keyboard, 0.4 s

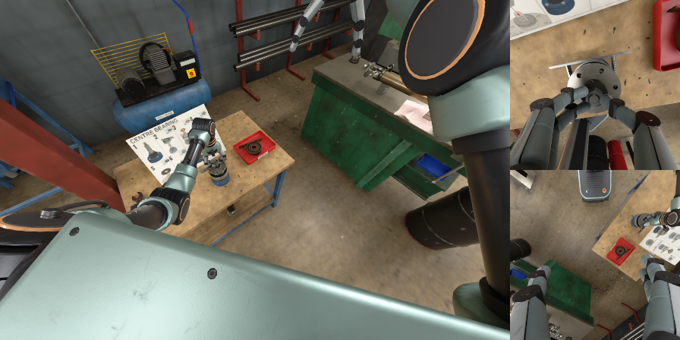R 167 182 472, 0 100 0, -97 0 24, 126, tips 0 -75 146, 12 74 147, -12 74 147. L -196 695 491, 0 100 0, 93 0 37, 14, tips 0 16 144, 12 -17 145, -12 -13 144. Base. Camera 857, 0 84 54, 100 0 0

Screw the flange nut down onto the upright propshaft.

L> s1 e24 x14
